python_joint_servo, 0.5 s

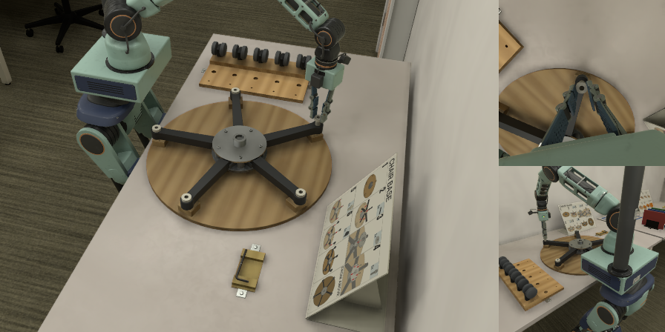R joints -25 56 -37 77 35 59 95, 628 35 94, 0 0 -100, 92 -39 0, 24. Torso joints 388. Base. Camera 724 -1263 1116, -17 69 -70, 97 25 1
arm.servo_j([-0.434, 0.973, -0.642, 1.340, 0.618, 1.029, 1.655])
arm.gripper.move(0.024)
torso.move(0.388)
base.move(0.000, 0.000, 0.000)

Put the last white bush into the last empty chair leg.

arm.servo_j([-0.424, 1.008, -0.625, 1.334, 0.631, 1.000, 1.651])
arm.gripper.move(0.012)
